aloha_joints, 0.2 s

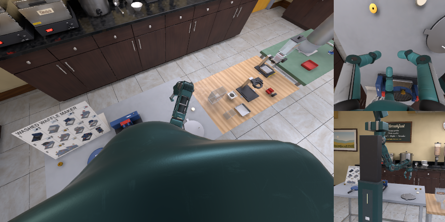R joints 35 19 91 19 -72 164, 495 -222 183, 7 12 -99, -96 28 -3, 46, tips 0 -31 152, 27 16 153, -27 16 153. Torso joints 829. Base. Camera 88 -18 902, 41 -13 -90, -30 -95 0
[0.607, 0.337, 1.583, 0.335, -1.254, 2.870, 0.31, 0.000, -0.031, 0.152, 0.027, 0.016, 0.153, -0.027, 0.016, 0.153, 0.829, 0.000, 0.000, 0.000]

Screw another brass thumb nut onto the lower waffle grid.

[0.634, 0.358, 1.556, 0.452, -1.317, 2.693, 0.31, 0.000, -0.031, 0.152, 0.027, 0.015, 0.152, -0.026, 0.015, 0.152, 0.829, 0.000, 0.000, 0.000]
